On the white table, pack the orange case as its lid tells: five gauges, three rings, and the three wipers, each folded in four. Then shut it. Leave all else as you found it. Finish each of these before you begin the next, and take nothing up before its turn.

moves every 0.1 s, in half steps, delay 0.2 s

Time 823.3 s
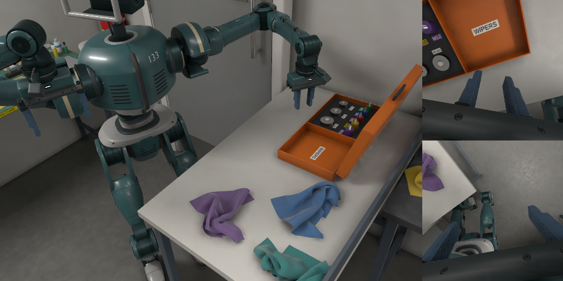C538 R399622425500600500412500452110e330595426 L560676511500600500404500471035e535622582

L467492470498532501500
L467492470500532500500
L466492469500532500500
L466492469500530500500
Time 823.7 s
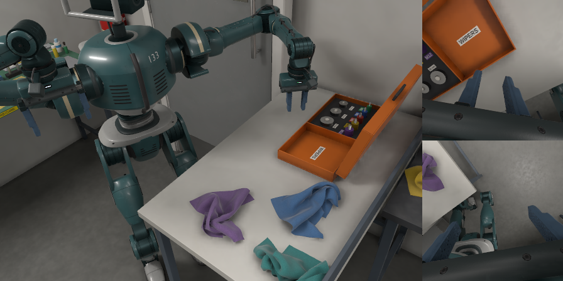C538 R399622426500600500412500452110e330595426 L551674504500600501400500499035e538624578

L467492470500530500500
L467492470500532500500
L467492470500532500500
L468492472501530502500
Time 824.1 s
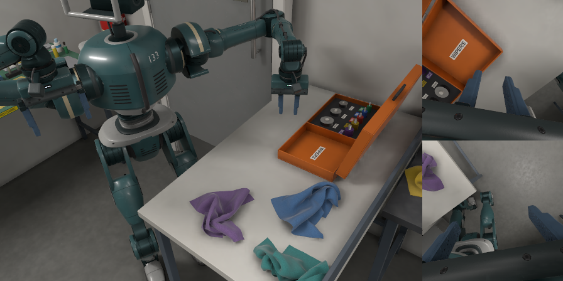C538 R399622425500600500412500452110e330595426 L545673498500600501402500520035e541626573

L474494478501524502500
L485496486498516501500
L493498492
hold
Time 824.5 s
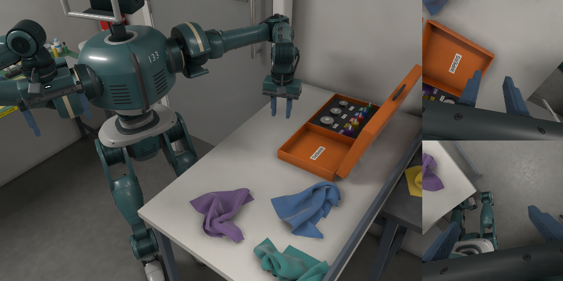C538 R399622425500600500412500452110e330595426 L539671493500600501408500539035e544629567

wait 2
L500500500
L500500496500502500500 B500500502
L500500491 B500499504
L500500488500502500500 B499499507
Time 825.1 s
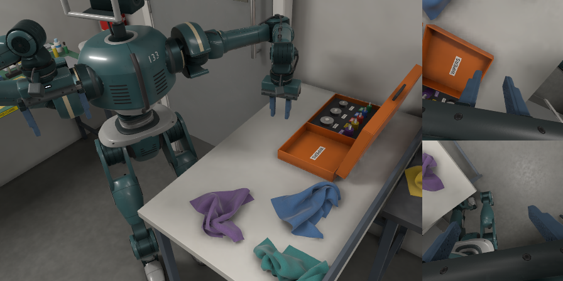C538 R399622425500600500412500452110e330595426 L538671492500600500409500541035e544629566

L499500487500504500500 B499499509
L499500482500504500500 B499499511
L499500478500504500500 B499498512
L498500476500506500500 B499498514
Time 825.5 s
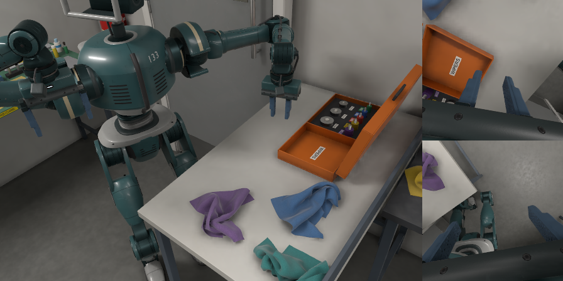C538 R401622425500600500413500450110e331595424 L538671492500600500409500541035e544630566

L498500471500508500500 B499498516
L498500469500508500500e512500468 B499498518
L497500467500508500500e510502465 B499497519
L496498465500508500500 B499497520
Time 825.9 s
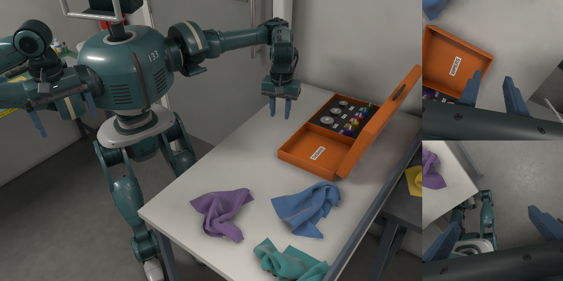C538 R404622425500600500416500446110e334595420 L538671492500600500409499541035e543632565

L498502464500508500500 B498497521
L499502462500508500500 B498497522
L496500461500508500500 B498497523
L496500461499510498500 B499497523
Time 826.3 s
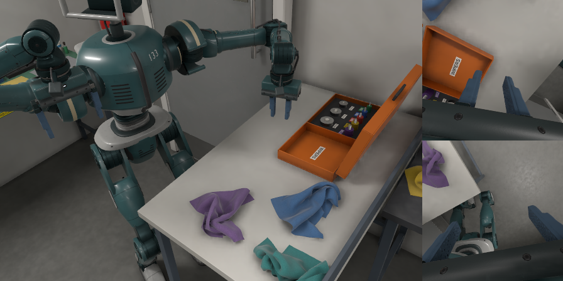C538 R408622424500600500419500441110e339595416 L538671491499600501409499541035e541633565

L498500460499510498500 B499496523
L497500458500510500500 B498496524
L495500459500510500500 B498497524
L497500463500508500500 B498497523
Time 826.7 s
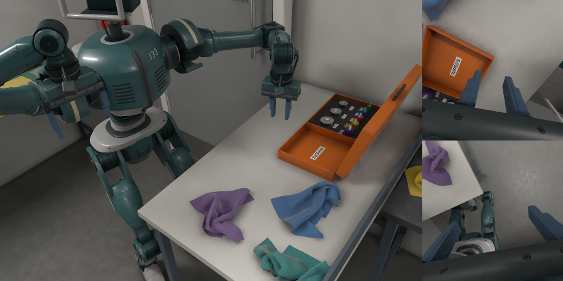C538 R414622424500600500423500436110e345595410 L538671491500600501409500541035e539635564

L499500462500508500500 B498497522
L497500463500510500500 B498497522
L496500465500508500500 B499497521
L497500467500508500500 B499497519
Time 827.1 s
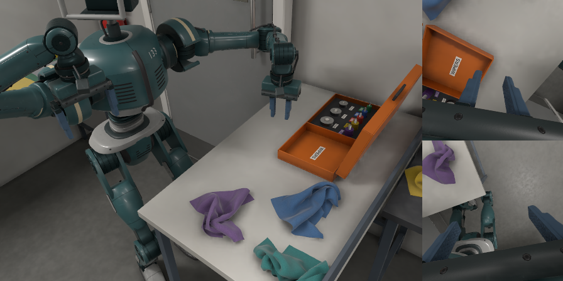C538 R419622424500600500428500430110e351595405 L538671491500600501409499541035e536636564

L498500469500508500500 B499497518
L498500471500506500500 B499498517
L499500473500506500500 B499498516
L501500477498506501500e503494485 B499498513
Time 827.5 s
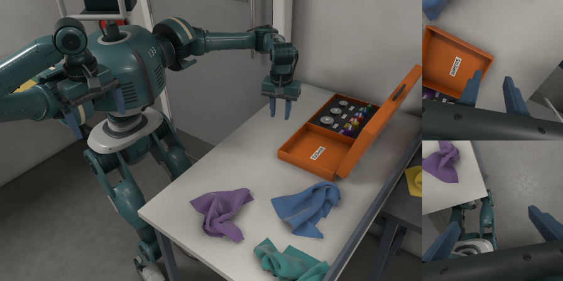C538 R423622424500600500433500426110e357595402 L538671491500600501409499541035e533637563

L498500480499504498500 B499498511
L497500483499504498500 B499499510
L499500487 B499499508
L501500493500502500500 B500499505
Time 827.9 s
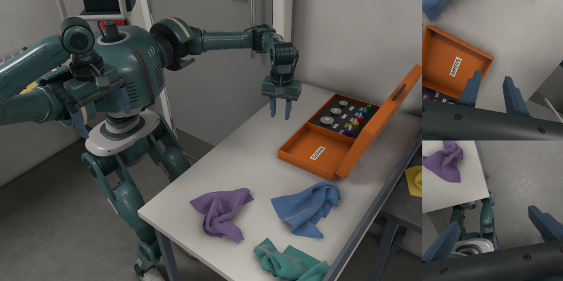C538 R426622424500600500436500423110e361595399 L538671491500600501409500541035e531636563

L500500496 B500500503
hold
hold
hold
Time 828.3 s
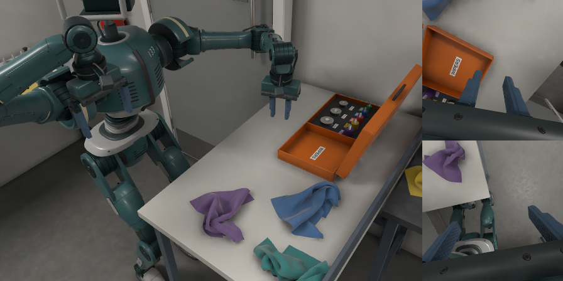C538 R428622424500600500437500422110e363595398 L538671491500600501409500541035e530636563

hold
hold
R503502505502500499500
R506506515506502499500
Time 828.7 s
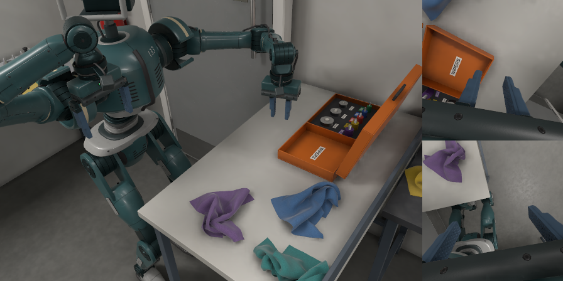C538 R428622425500600500437500422110e363595398 L538671492500600501409500541035e530636564

R513510527515506498500
R518512540522508499500
R524514555530512499500e508498498
R528516569537518500500e509496500
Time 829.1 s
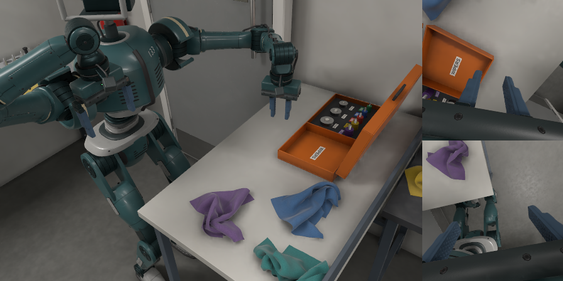C538 R429623428501600505436505424110e364595398 L538671492500600501409500541035e530636564

R529512580544522500500e510502497
R532506590550528504500e513506495
R536496597559534510500e518506495
R541486601565542518500e519506494
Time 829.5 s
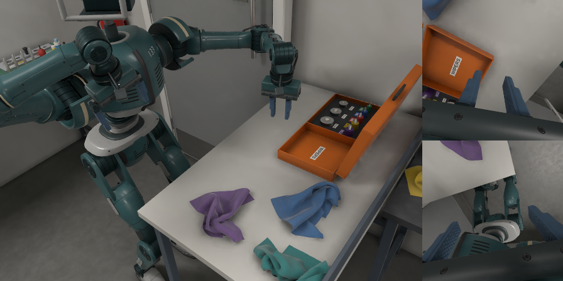C538 R435626442503595531427523436110e366595398 L538671492500600501409500541035e530636564

R546476598568548523500e519506494
R553468590571552531500e518508492
R561460576574558541500e521510493
R571458556574562550500e521510493
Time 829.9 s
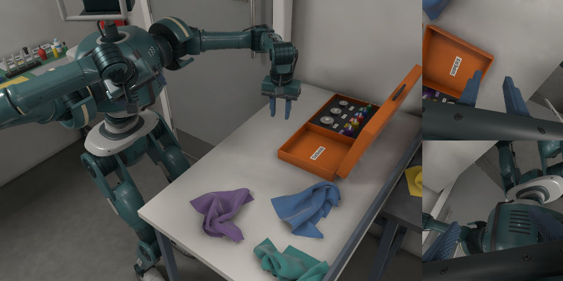C538 R444624464508572569409534476110e371596396 L538671492500600501409500541035e530636564

R581464537575564559500e521512493
R589476516573566564500e522512494
R594494495569566569500e521514493
R593514477566566573500e521514493
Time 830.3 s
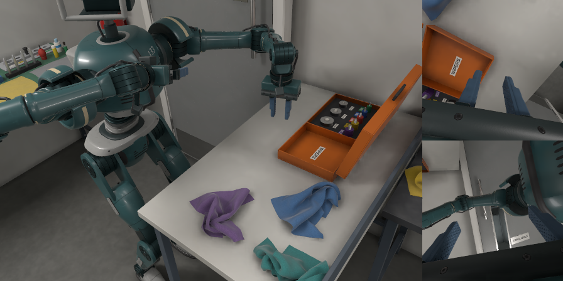C538 R459616477527534590405496530110e376597395 L538671492500600501409500541035e530636564

R588536464563564575500e521514493
R577558457558564575500
R565574452551560574500
R548586450547556570500
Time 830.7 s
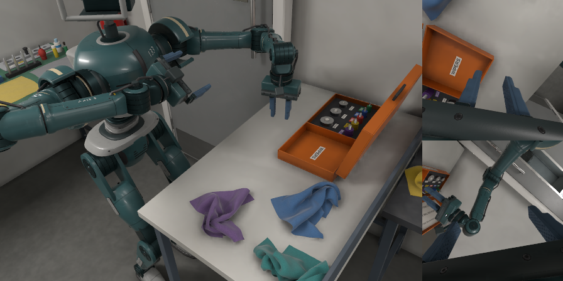C538 R478618474558514580447431550110e381600394 L538671492500600501409500541035e530636564

R532592455538552563500
R516592459531546558500
R503584464527542551500
R495574471520536544500e511510499
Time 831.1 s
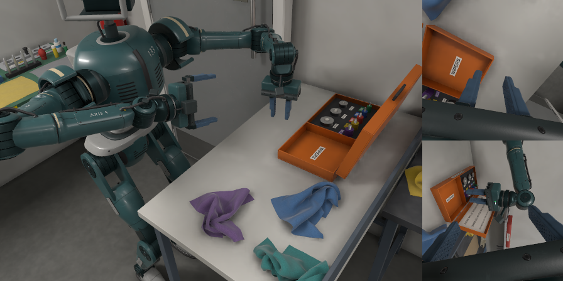C538 R489636464578527557511405529110e385603393 L538671492500600501409500541035e530636564

R492564477516528537500e508508498
R491548484511520528500
R492530491507514517500
R495514496502506508500
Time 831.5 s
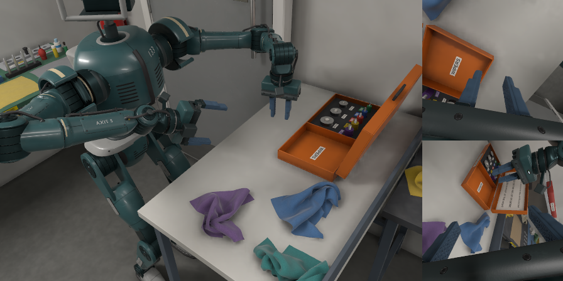C538 R489653457579546541548413505110e387604392 L538671492500600501409500541035e530636564

hold
hold
R500500500500500500500
R501504497502504503500
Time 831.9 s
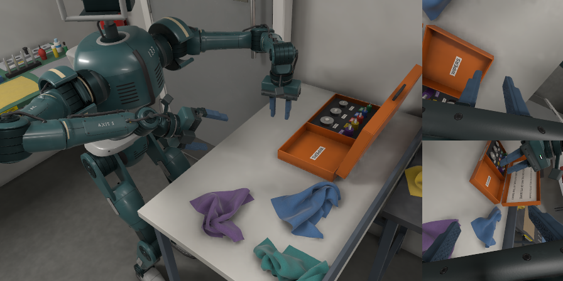C538 R488657456577551538556417499110e388604393 L538671492500600501409500541035e530636564

R504516491504512511500
R505532484509524525500
R503550477514536538500e531506501
R494564473518546547500e538512502
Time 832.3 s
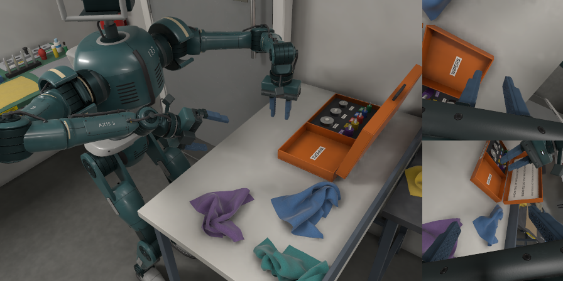C538 R488658455577554535559419496110e389605393 L538671492500600501409500541035e530636564

R481574474518554556500e544510505
R465578478517560562500e552510510
R448574486512562567500e552512510
R434564493507560565500e549514509
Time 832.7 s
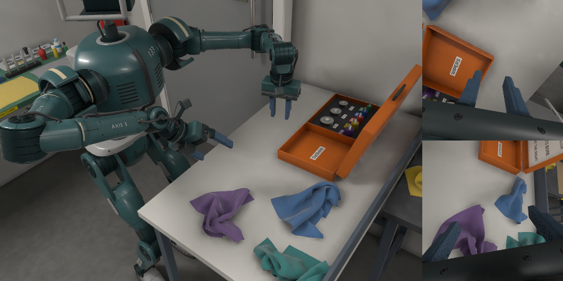C538 R487672449563575520576445464110e397606393 L538671492500600501409500541035e530636564

R429550501502552561500e544512509
R431536507501542555500e541512511
R440522508498532545500e534512511
R454510508496522534500e526510509
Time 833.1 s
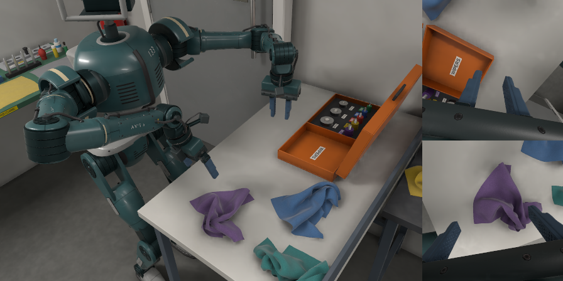C538 R473686448526597504568485429110e408609396 L538671492500600501409500541035e530636564

R472504504497514520500
hold
hold
hold
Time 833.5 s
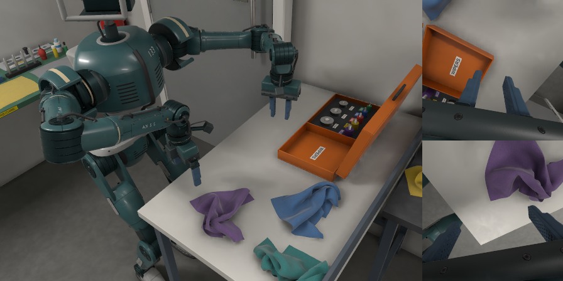C538 R463689449501600500556500417110e413611397 L538671492500600501409500541035e530636564

R503510501500498500460
R503520498500498500460
R503530498500500500460
R505536497500500500460
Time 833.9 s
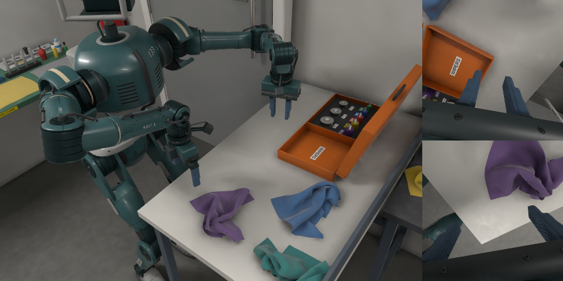C538 R463690449500600500556500417106e413612397 L538671492500600501409500541035e530636564

R507538496500500500460
R507536496500500500460
R505536497500500500460
R505538497500498500465
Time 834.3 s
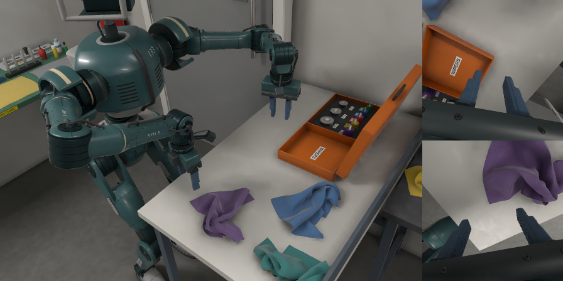C538 R464697448500600500556500417070e415616397 L538671492500600501409500541035e530636564

R505538497
R504538500
R503538498
R502538499e508514502
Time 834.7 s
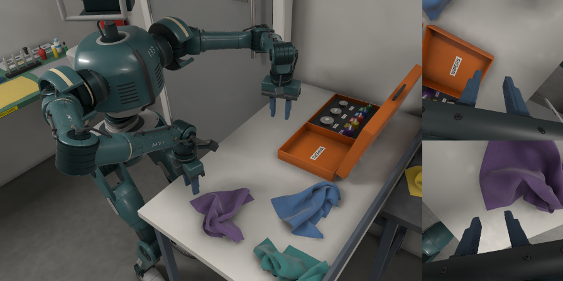C538 R465705448499600500557500418034e417621398 L538671492500600501409500541035e530636564

R502538499
R500536500
R500528500
R500518500
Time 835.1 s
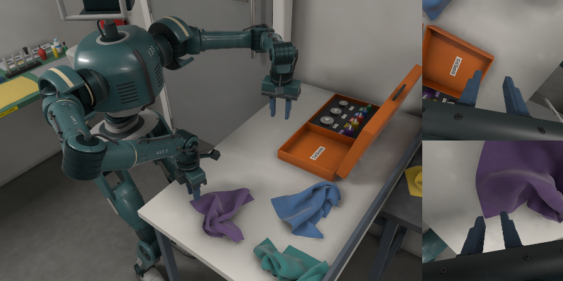C538 R466714448500600500557500418026e420625399 L538671492500600501409500541035e530636564

hold
R500502500
hold
R500500500
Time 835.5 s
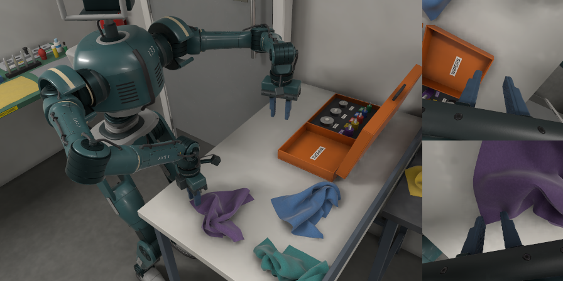C538 R466718448500600500557500418026e420628399 L538671492500600501409500541035e530636564

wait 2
R500502500
R500504500
R500506500
R500506500
R500508500
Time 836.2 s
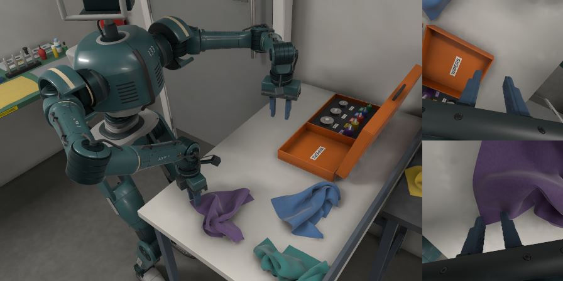C538 R466719448500600500557500418026e420628399 L538671492500600501409500541035e530636564

R500508500499502498500
R500508500
R500508500
R499506498
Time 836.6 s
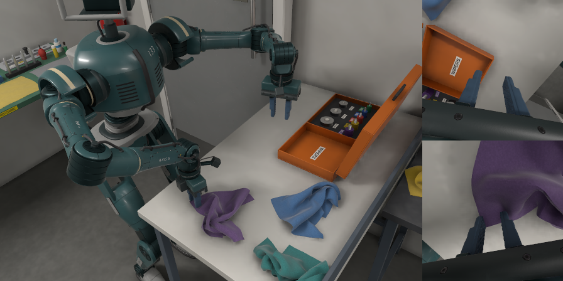C538 R466720448500600500556500417026e421629399 L538671492500600501409500541035e530636564

R500504500
R500504500
hold
R500500500
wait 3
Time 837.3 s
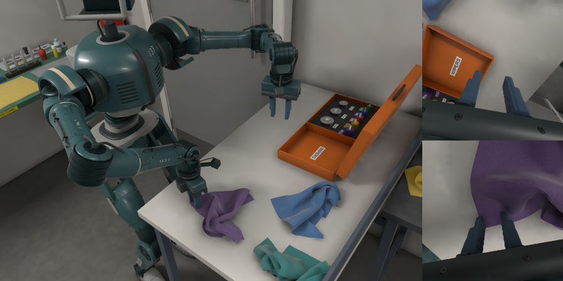C538 R466721448500600500556500417026e421630399 L538671492500600501409500541035e530636564

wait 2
R500500500500500500490
R500502500500500500490
R500502500500500500490
R500504500500500500492
R500504500500500500492
hold
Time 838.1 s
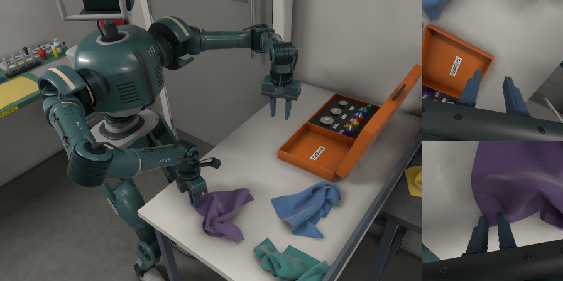C538 R466721448500600500556500417016e421630399 L538671492500600501409500541035e530636564

R499502498500500500495
hold
R500504500
hold
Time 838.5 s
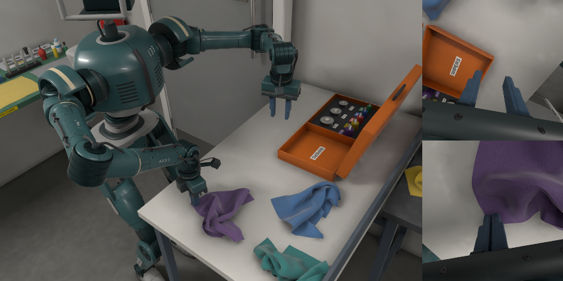C538 R466721448500600500556500417000e421630399 L538671492500600501409500541035e530636564

hold
hold
hold
R500502500
hold
hold
hold
R500504500
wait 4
R500496500
R500486500
R500476500
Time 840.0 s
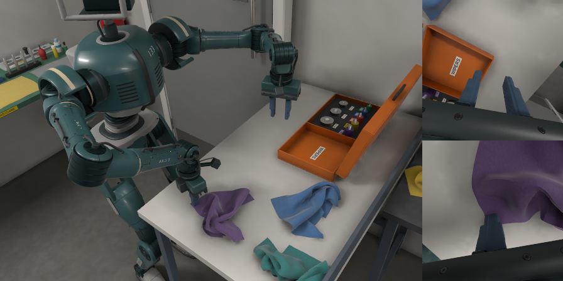C538 R466721448500600500556500417000e421630399 L538671492500600501409500541035e530636564

R500472500
R500470500
R500470500
R500476500
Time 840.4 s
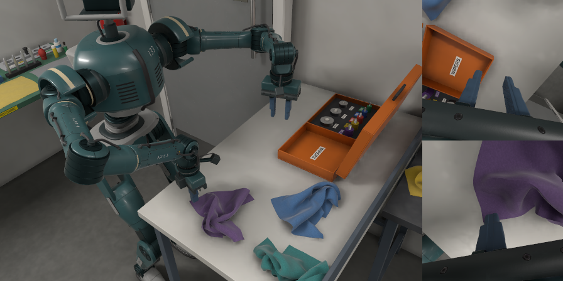C538 R466716448501600500556500417000e420628399 L538671492500600501409500541035e530636564

R500486500
R500494500
hold
hold
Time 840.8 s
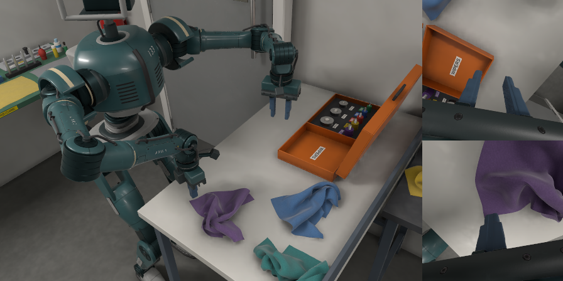C538 R466712448501600500556500417000e419625398 L538671492500600501409500541035e530636564

R503502501500490500540
R504502500500480500540
R505502502500474500540
R505504502501468502538
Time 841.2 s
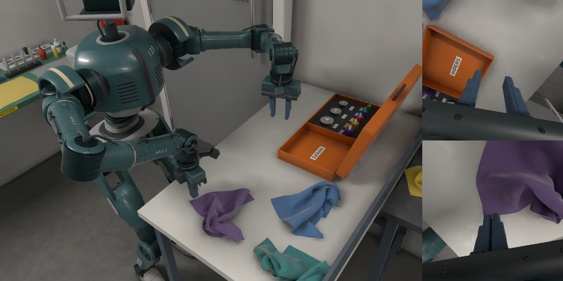C538 R466712448501600500560500420006e419625398 L538671492500600501409500541035e530636564

R505504502501464502500e511496507
R505504502500464500500
R505502502499464498500
R505504502500464500500
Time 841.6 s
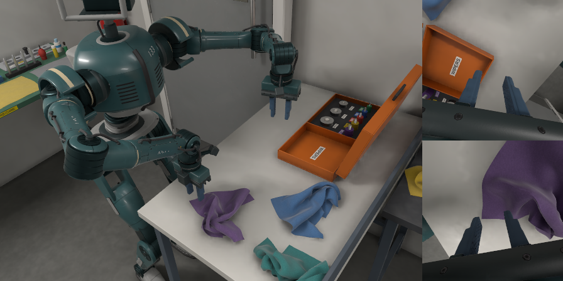C538 R467713448500600500578500437042e420625399 L538671492500600501409500541035e530636564

R505504502500466500500
R505504502500466500500
R505504502500464500500
R504508500500466500500
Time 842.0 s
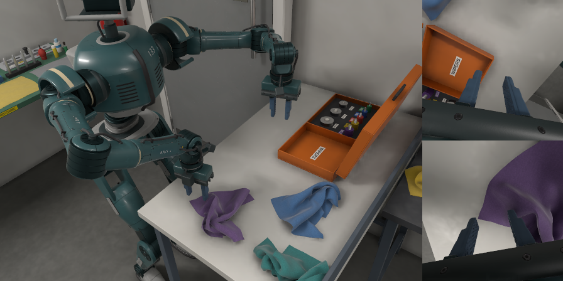C538 R468713448500600500592500460048e421625400 L538671492500600501409500541035e530636564

R504518500500478500500e511506507
R503530501500490500500
R503528501
R500520500
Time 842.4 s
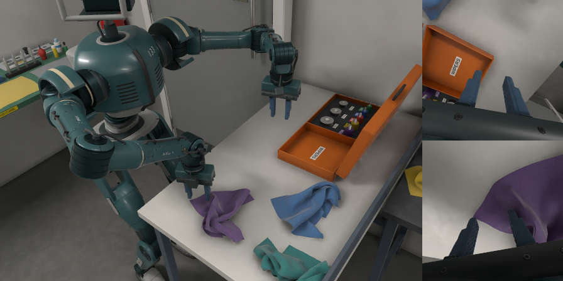C538 R470716448500600500598500480048e423626401 L538671492500600501409500541035e530636564

R500510500
hold
hold
hold
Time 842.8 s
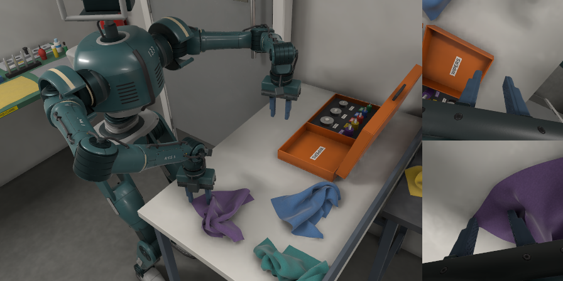C538 R470720449500600500598500481048e424628401 L538671492500600501409500541035e530636564

R500502500
R500506500
R500508500
R500506500
R500506500
R500506500
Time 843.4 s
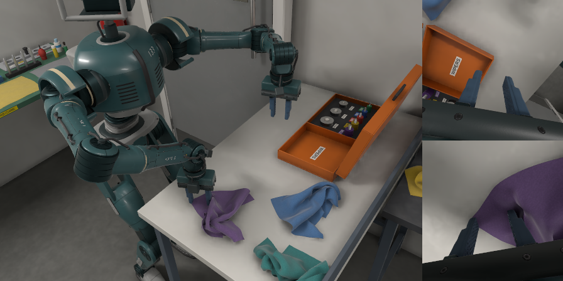C538 R470721449500600500598500481048e424629401 L538671492500600501409500541035e530636564

R500506500
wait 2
R500506500500500500490
R500506500500500500490
R500506500500500500490
R500506500500500500490
